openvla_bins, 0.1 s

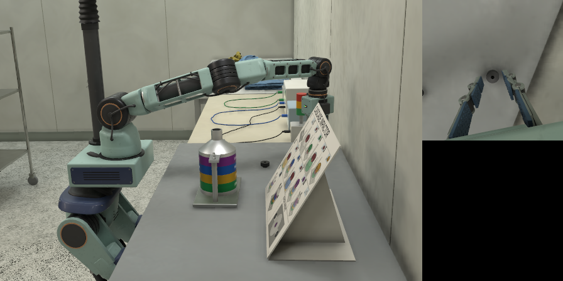R 369 23 1807, 4 96 28, 92 -14 36, 46. Base. Camera 1442, -4 -96 -28

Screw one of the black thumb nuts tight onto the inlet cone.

128 131 129 128 128 127 85 128 128 128
